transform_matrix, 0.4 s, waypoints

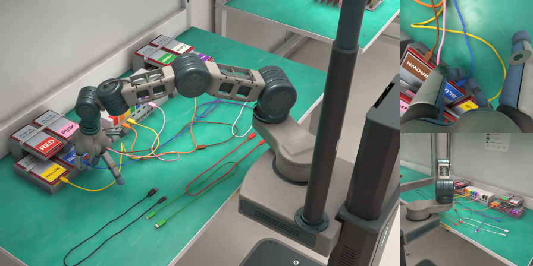R 613 300 45, 17 -2 -99, -2 100 -2, 13, tips 0 -16 157, 118 0 143, 0 16 157, -98 0 156. Base. Camera -369 1107 1201, 44 -62 -64, -82 -58 0
matrix: -0.986 -0.021 0.168 0.613 -0.024 1.000 -0.016 0.300 -0.168 -0.020 -0.986 0.045; gripper: 0.013; thumb: 0.000 -0.016 0.157; index: 0.118 0.000 0.143; middle: 0.000 0.016 0.157; ring: -0.098 0.000 0.156
base: 0.000 0.000 0.000

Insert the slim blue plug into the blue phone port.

matrix: -0.983 -0.012 0.184 0.583 -0.014 1.000 -0.011 0.299 -0.184 -0.014 -0.983 0.063; gripper: 0.027; thumb: 0.000 -0.023 0.157; index: 0.123 0.000 0.139; middle: 0.000 0.023 0.157; ring: -0.131 0.000 0.131
